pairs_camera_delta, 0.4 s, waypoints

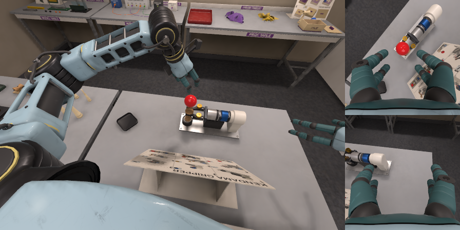R 467 41 430, 1 -24 97, 100 1 -1, 112, tips 19 -66 131, 19 66 131, -19 66 131, -19 -66 131. L 55 -129 505, 35 35 87, 51 71 -49, 57, tips 18 36 131, 19 -37 131, -19 -37 131, -19 37 131. Base. Camera 1481, 0 -59 -81

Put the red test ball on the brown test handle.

R: position x=+0 y=+0 z=+0 thumb thumb_x=+0 thumb_y=+0 thumb_z=+0 index index_x=+0 index_y=+0 index_z=+0 middle middle_x=+0 middle_y=+0 middle_z=+0 ring ring_x=+0 ring_y=+0 ring_z=+0 | L: position x=+0 y=-1 z=+0 rotation rx=-0.6 ry=-0.1 rz=+0.0 grip=+1 index index_x=+0 index_y=-1 index_z=+0 middle middle_x=+0 middle_y=-1 middle_z=+0 ring ring_x=+0 ring_y=+0 ring_z=+0 | base forward=+0 left=+0 turn_left=+0.0
